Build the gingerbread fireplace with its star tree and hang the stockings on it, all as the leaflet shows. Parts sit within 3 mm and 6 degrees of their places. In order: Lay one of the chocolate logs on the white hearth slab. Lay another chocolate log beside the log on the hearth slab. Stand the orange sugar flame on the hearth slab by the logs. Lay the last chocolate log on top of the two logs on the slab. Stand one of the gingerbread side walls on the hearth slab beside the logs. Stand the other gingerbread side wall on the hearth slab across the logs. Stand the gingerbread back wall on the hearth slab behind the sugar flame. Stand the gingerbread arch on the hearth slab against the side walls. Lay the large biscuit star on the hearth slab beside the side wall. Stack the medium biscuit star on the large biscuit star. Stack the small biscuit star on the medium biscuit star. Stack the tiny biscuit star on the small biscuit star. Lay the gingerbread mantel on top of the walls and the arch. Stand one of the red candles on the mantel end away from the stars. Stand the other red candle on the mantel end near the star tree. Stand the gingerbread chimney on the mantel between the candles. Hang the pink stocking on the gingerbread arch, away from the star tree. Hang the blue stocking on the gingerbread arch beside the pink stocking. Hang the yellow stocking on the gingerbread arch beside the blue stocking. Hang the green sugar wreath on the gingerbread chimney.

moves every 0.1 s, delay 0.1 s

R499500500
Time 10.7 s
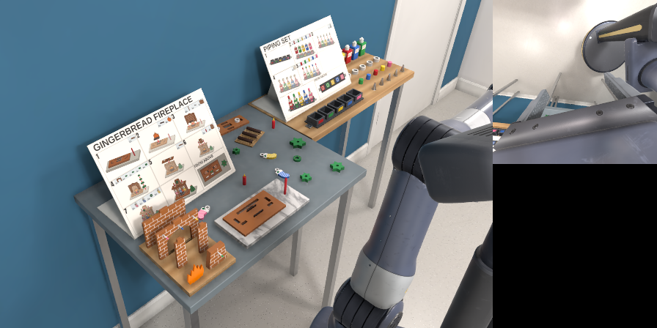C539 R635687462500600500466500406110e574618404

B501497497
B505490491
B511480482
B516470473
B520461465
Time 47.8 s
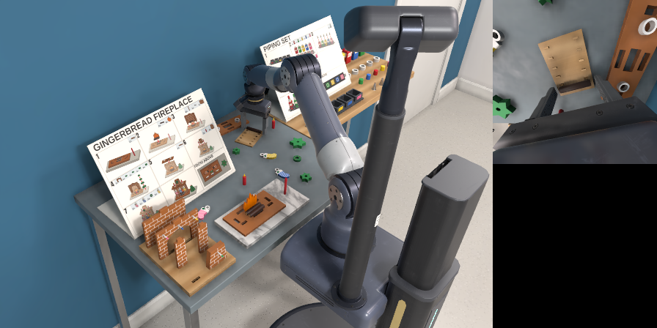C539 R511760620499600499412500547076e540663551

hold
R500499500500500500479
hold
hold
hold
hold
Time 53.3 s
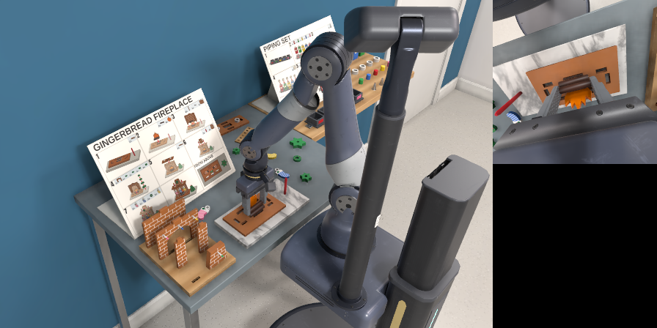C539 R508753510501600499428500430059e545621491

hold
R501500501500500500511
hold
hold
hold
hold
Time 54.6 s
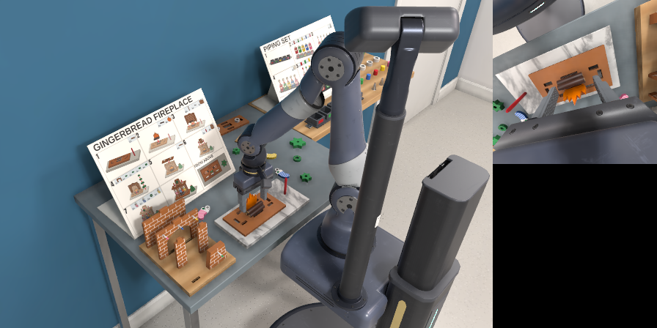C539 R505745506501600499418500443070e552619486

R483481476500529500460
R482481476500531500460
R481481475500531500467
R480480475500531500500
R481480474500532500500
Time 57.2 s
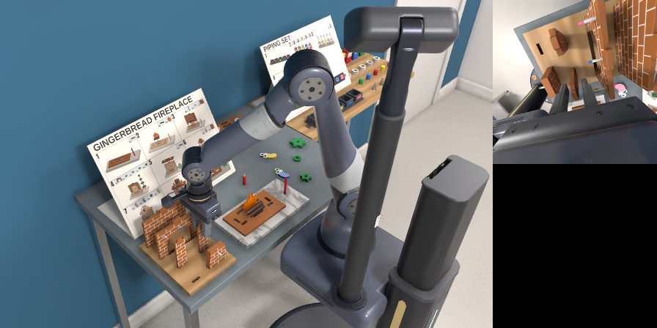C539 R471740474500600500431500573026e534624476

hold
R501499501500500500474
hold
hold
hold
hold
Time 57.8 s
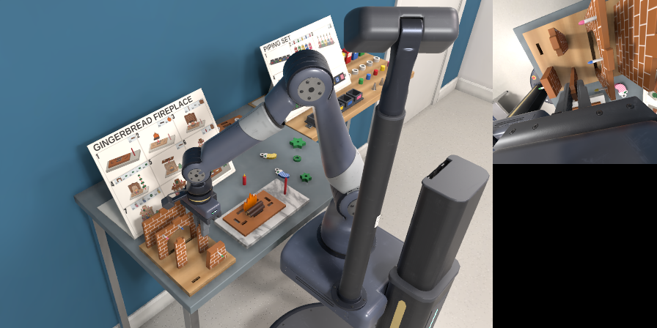C539 R471740474500600500431500573008e534624476

hold
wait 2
R501491500
R501484501500499500500
R503483503500496500500
R505488506499491500500
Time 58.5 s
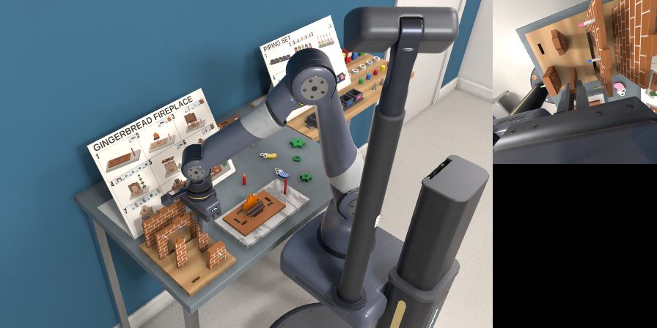C539 R472736475500600500430500572008e537623477

R508493509499485500500
R511496513500479500500
R514497516500474500500
R516497518500470500500
R517496519500468500500
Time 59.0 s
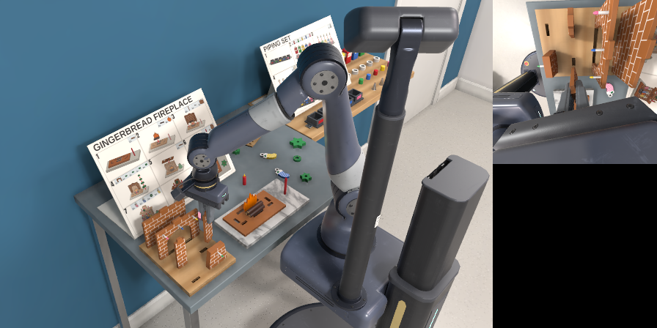C539 R477733481500600499409500542008e543621479

R517496519500468500500
R516497519500468500500
R516497519500468500500
R517497519500468500500
R516497518500468500500
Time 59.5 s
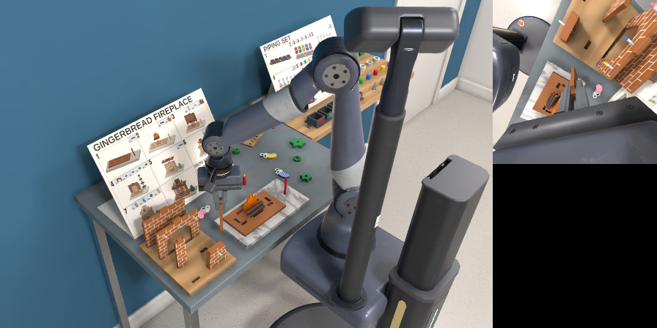C539 R485731490500600499401500489008e549619481

R516497518500469500500
R515497517500471500500
R512498514500476500500
R509500510501482500500
R506505506501490500500
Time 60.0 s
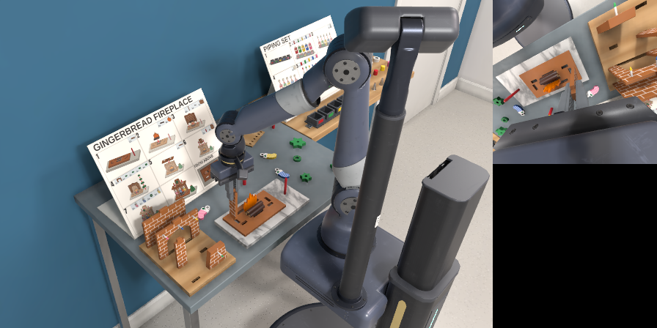C539 R493730499500600499423499436008e556618482

R503509503500495500500
R501507501
hold
hold
hold
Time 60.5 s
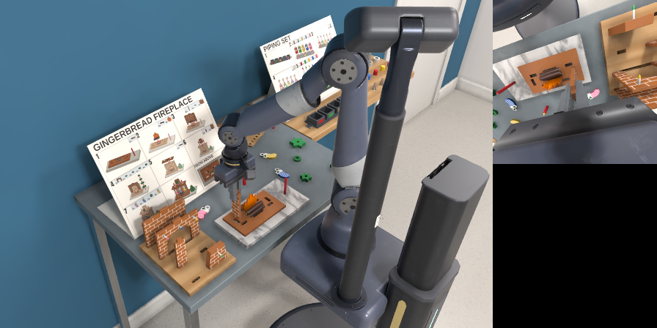C539 R494733500500600499428500431008e554618483

R501503501
R501507501501500500500
R501508501
R502508500
R501507500500500501500
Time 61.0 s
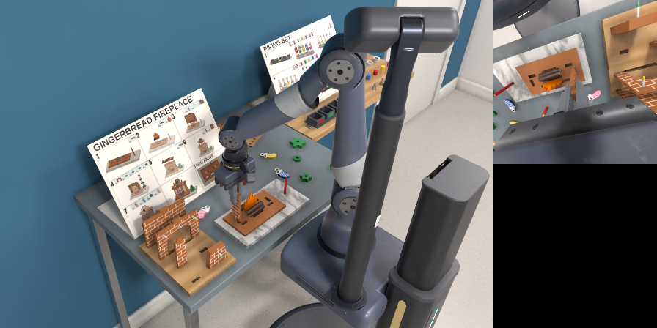C539 R494736500500600500428500431008e552619483

R501506500
R501503500
hold
hold
R500500501500500500513
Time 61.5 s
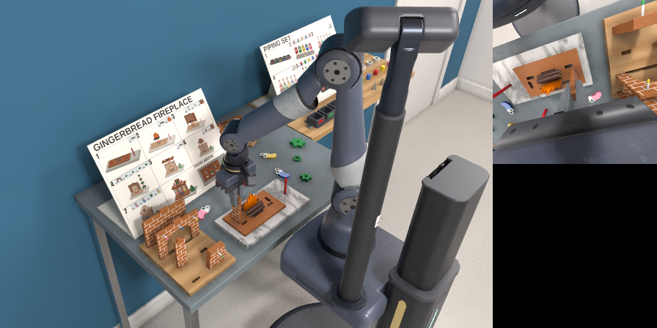C539 R494738500499600500428500431008e551619484

hold
hold
hold
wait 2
R501491500
R501482500
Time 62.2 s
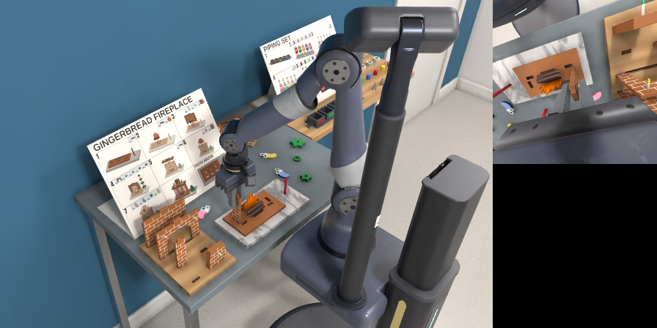C539 R494737500500600500428500431021e552619483

R500476499500501500500
R498473498500503500500
R491472494500510500500
R484473488500517500500
R479477482500524500500
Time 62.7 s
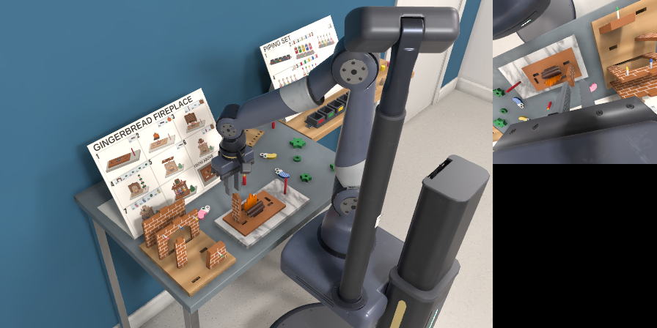C539 R491724498499600500421500439021e559617481

R476483478499528500506
R476493475499530500500
R477503473499530500500
R477507472500531500500
R477508472500531500500
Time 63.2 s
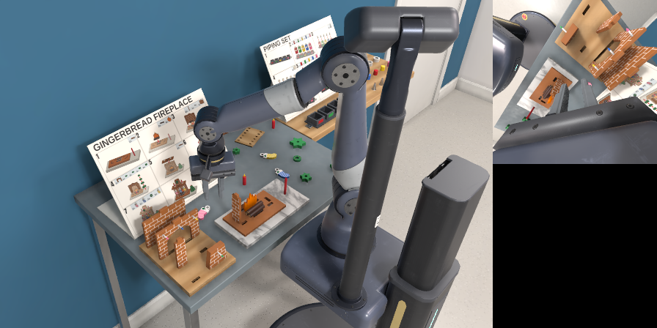C539 R477720484500600500400500494027e550619479

R477508472499531501500
R477508471499532501500
R477507471500531501500
R478507472500530500500
R480507475499528500500
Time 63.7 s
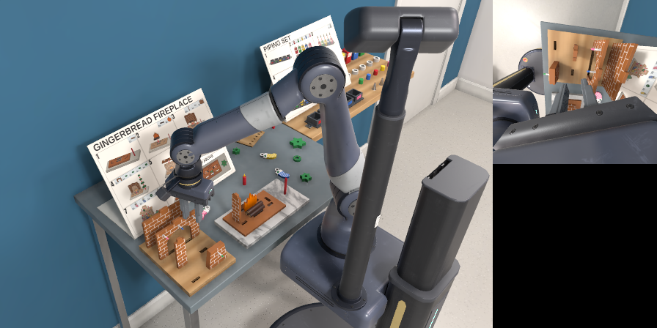C539 R465724470500600500410500544027e539622476

R483506480499524501500
R488504485500518501500
R492502490500512500500
hold
R500500499
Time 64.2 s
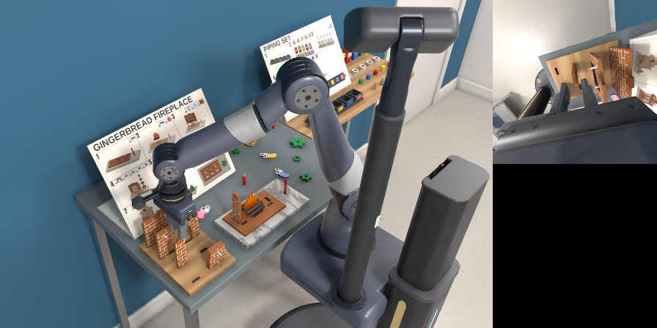C539 R457727461500600500431500572027e530626472

hold
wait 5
R502499501
hold
hold
hold
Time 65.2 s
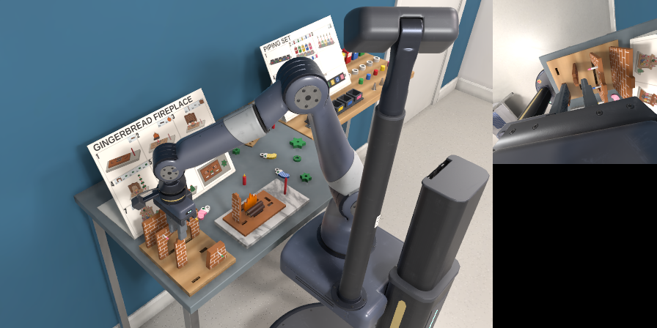C539 R458726461500600500431500572027e530626472

R501509502500502501500
R501518502
R501523502
R501524501499501500500
R501521501
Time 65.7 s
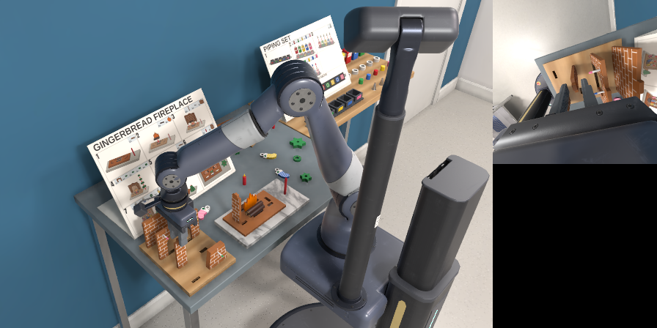C539 R458735461500600500432500573027e528628471

R501515501
R501507500
hold
R501499500
R501499501500500500474
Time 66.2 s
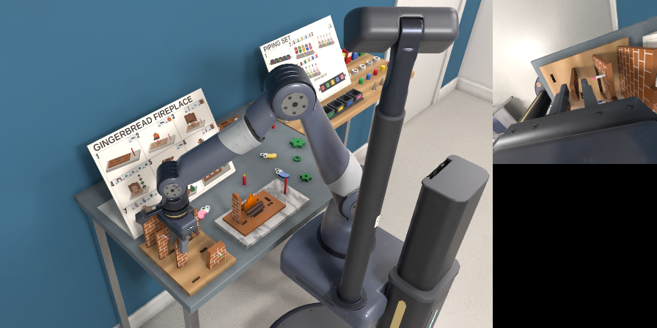C539 R458740461500600499433500574027e524630471

hold
hold
hold
hold
hold
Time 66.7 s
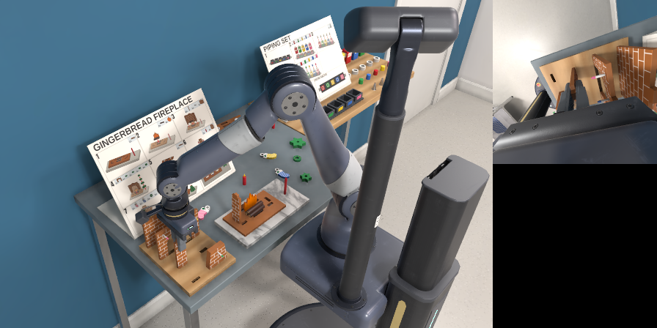C539 R458740461500600499433500574008e524630471

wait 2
R501491500
R502482501500499500500
R508479506500495500500
R515481513500490500500
R524480521500484500500
R532479527500478500500
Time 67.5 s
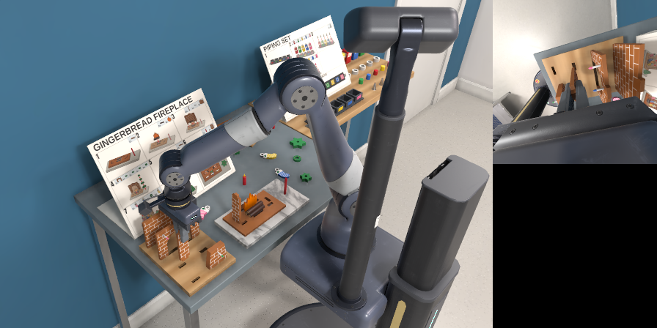C539 R461732464500600499427500569008e530626473

R537478530501475500500
R540479531501475500500
R543484530500476500500
R546490528500477499500
R548494526501478499500
